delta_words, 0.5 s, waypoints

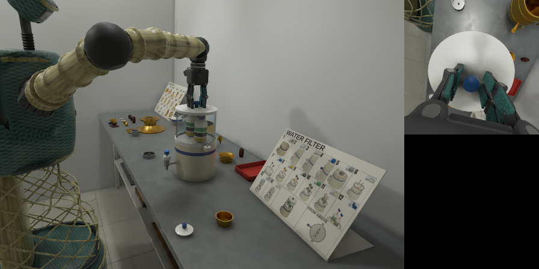R -15 223 1132, 0 100 0, 90 0 43, 44. Base. Camera 557, 1 31 95, 100 -4 0

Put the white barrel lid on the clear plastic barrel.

R left 6 up 54 near 2 B500500500
